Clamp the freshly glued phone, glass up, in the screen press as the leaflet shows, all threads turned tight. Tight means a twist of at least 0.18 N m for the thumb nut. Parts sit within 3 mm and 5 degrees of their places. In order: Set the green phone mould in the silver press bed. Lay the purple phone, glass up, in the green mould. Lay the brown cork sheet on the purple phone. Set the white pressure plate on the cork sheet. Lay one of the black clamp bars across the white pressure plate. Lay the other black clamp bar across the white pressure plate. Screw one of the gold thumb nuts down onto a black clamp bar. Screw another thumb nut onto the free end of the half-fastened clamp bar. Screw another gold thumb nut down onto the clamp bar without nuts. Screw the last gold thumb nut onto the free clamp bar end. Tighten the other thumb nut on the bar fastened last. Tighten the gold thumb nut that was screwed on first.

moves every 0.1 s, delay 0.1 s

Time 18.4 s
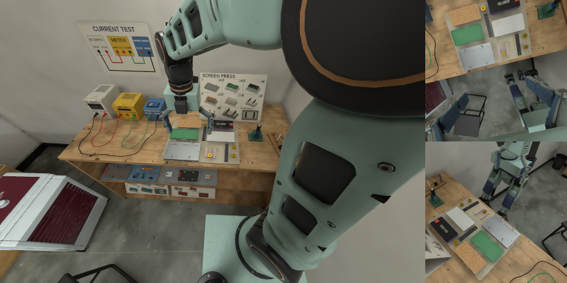C551 R478602339500600499600500497138e523502269

hold
B500502500
B502507500
B503515500
B504522500
B505527500
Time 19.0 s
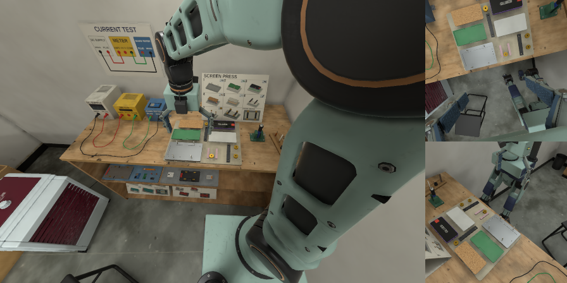C551 R477602339500600499600500497138e524502269

B507530499
B507533499
B507533500
B506532500
B506528500
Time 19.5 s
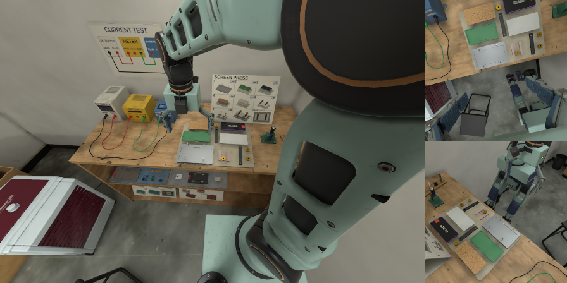C551 R478602339500600499600500497138e525502269

B505524499
B504517500
B502510500
hold
hold
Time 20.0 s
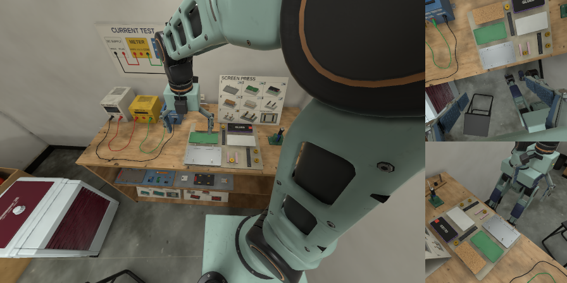C551 R478602339501600499600499497138e523502269

hold
hold
hold
R501504504500503500460
R503509509500508500460
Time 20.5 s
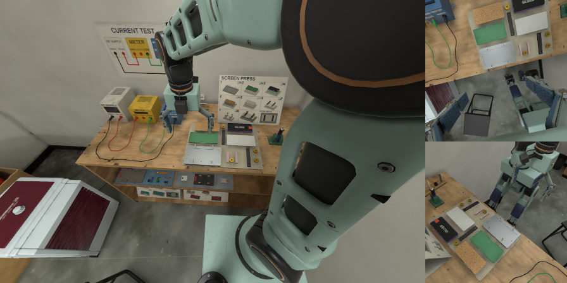C551 R478602339500600500600500496138e523502270

R504514515500512500460
R505518519500515500462
R506520522500517500500
R507521523500517500500
R507522523501518500500
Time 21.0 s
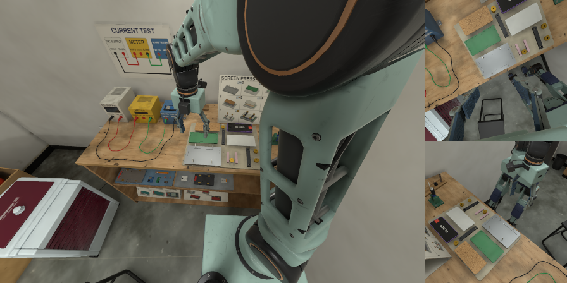C551 R480611349501600499596499470091e518505277

R506521523501518500500
R506521523501518500500
R507521523500518500500
R507521523501518500500
R506522523501518500500
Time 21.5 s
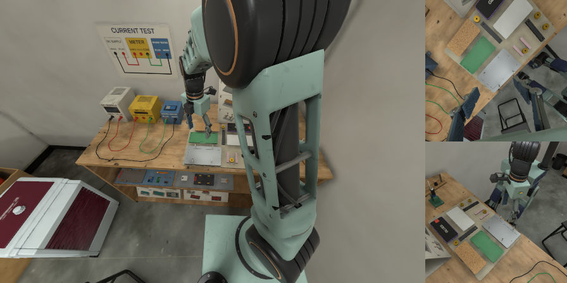C551 R484623361501600499580499440091e511510288

R506521522501518501500
R507521522501518501500
R507522522501518500500
R505522522501518500500
R506523522500518500500
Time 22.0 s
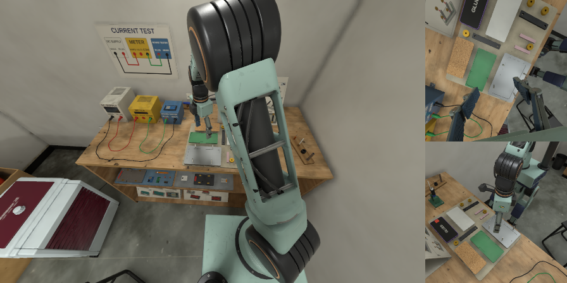C551 R487635373500600499554499416091e505518299

R507524521500518500500
R506525520501518500500
R504525519501518500500
R504526517501518500500
R505527515501518500500
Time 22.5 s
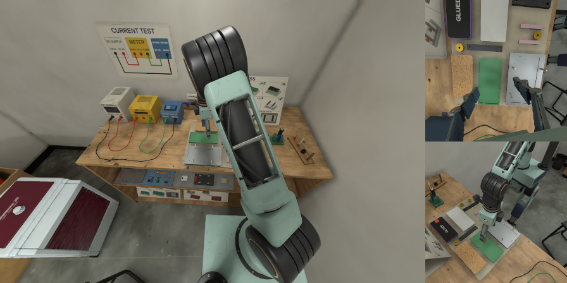C551 R490648384501600499523499403091e500529311

R504526512501516501500
R502523508501514501500
R501517504501510500500
R500511501501506500500
R500505501501503500500
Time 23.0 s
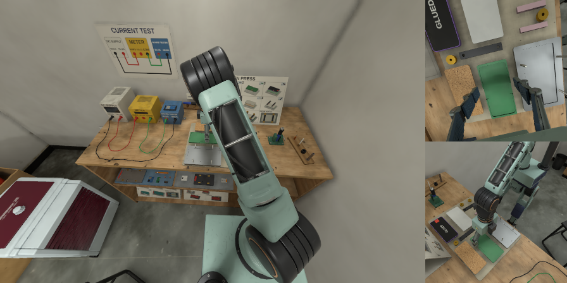C551 R492660389500600500497500400091e497538318

hold
R500500500500500500500
hold
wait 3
R500506499
R500512499
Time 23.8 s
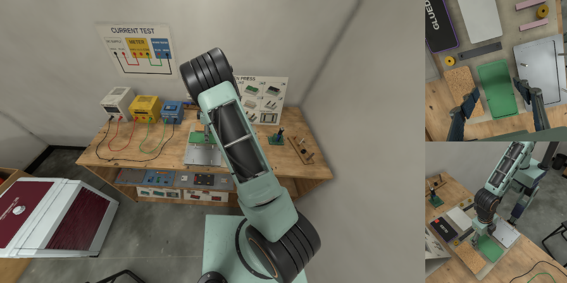C551 R492661389500600500495500400091e497539318

R500512499
R500508500
hold
hold
hold
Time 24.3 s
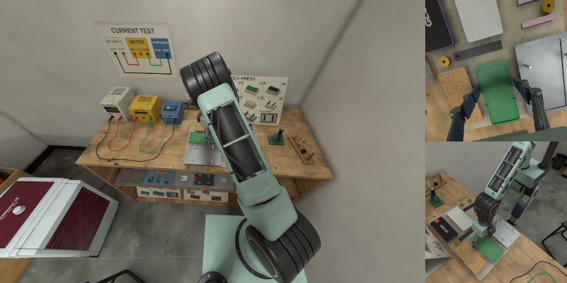C551 R492666389500600500495500400091e496541320

R500500500500500500481
hold
hold
hold
hold
hold
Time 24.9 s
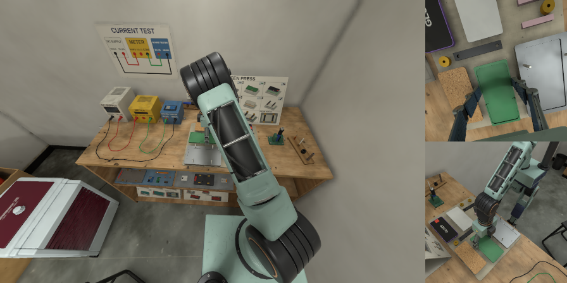C551 R492666389500600500495500400082e496541320

hold
hold
R500492500
R500482498
R500473491
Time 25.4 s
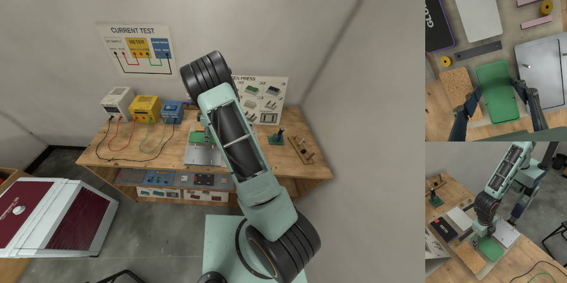C551 R492664389500600500495500400082e497540319

R501470483
R501474471
R501482461
R501490456
R502496457
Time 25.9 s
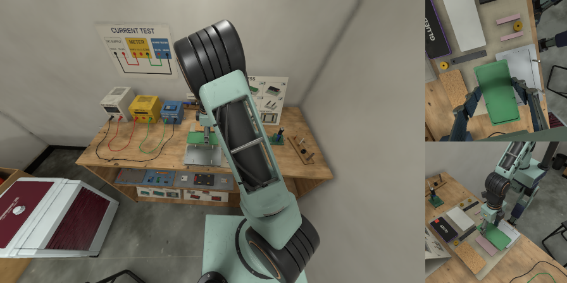C551 R492652377500600501495501400082e499527307

R502501460
R501504466
R500508478
R500509489
R501506496
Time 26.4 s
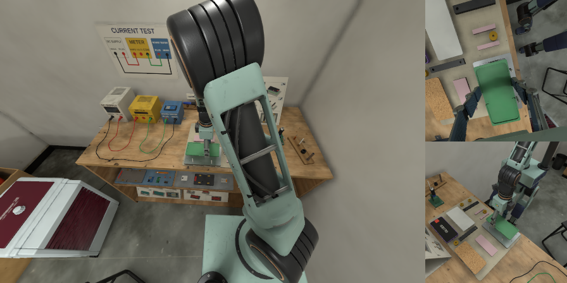C551 R493653357500600500495500400082e500518297

R501502499
hold
hold
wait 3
R499511501
R499521502
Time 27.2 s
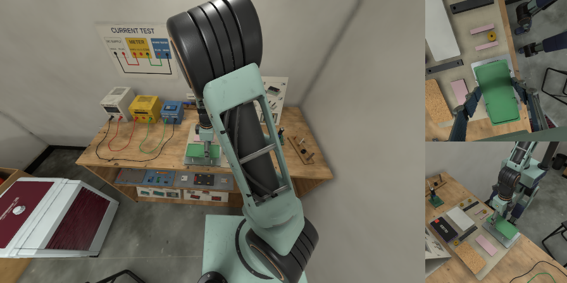C551 R493654356500600500495500400082e500519297

R499523502
R499519500
R501513499
R500507499
R500503500
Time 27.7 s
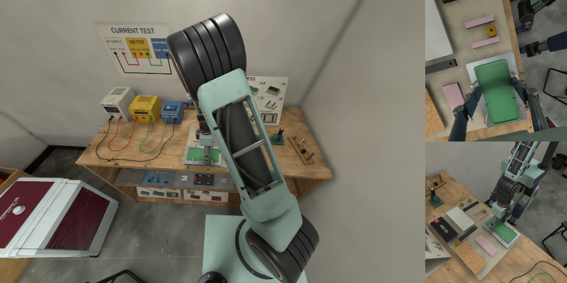C551 R493664357501600500495500400082e497524303

R500503500
hold
hold
R500500500
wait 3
R500500500500500500510
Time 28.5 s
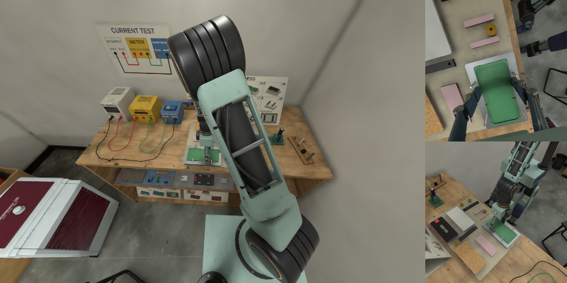C551 R493665357500600500495500400082e497525304

R500500500500500500509
hold
hold
hold
hold
R500490500
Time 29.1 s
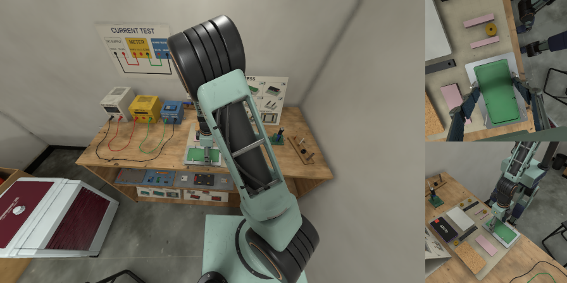C551 R493665357500600500495500400091e497525304

R501479501
R506470506
R513468513500500500492
R525479525
R534493536
